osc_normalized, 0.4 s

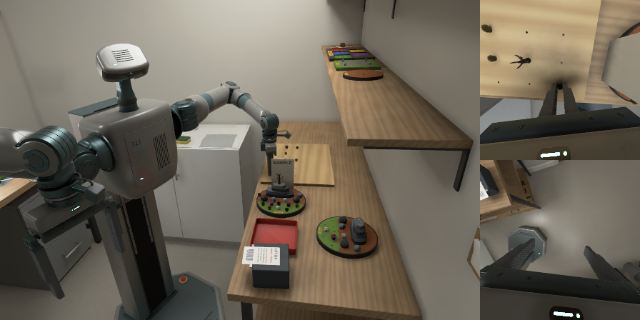R 433 -443 322, 0 0 -100, 0 -100 0, 128. L 301 541 30, 0 0 -100, 57 -82 0, 15. Base. Camera 975 -660 780, -52 73 -44, 83 55 -6

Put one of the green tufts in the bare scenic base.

[0.000, 0.000, 0.000, 0.000, 0.000, 0.000, -1.00, 0.039, 0.023, 0.112, 0.000, 0.000, 0.000, 0.81, 0.000, 0.000, 0.000]
